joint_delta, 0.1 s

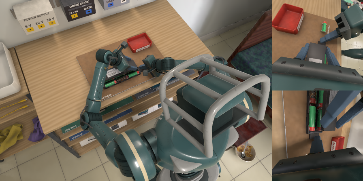R joints 56 38 -64 125 -145 82 -37, 475 -76 833, 63 25 -74, 69 28 67, 0. L joints 52 14 -37 89 -104 89 -38, 497 -22 868, -1 -70 -71, -100 1 1, 56. Torso joints 266. Base. Camera -32 295 1751, 38 -26 -89, -48 -88 6

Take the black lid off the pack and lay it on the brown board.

R517497516500536520501501 L545492505376518497414489 B500500500
